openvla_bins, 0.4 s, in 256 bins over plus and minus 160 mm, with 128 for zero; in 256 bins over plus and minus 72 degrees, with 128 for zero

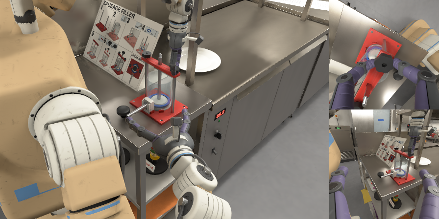R -16 19 781, -31 -54 78, 95 -14 29, 126, tips 0 -74 146, 0 74 147. L 38 -147 1096, -4 78 62, -25 60 -76, 26, tips 0 22 146, 0 -21 146. Base. Camera 778, 4 -78 -62

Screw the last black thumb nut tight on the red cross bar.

128 128 128 128 128 128 255 128 128 128 128 128 128 128 128 129 129 113 117 62 128 140 132 128 110 134 128 128 128
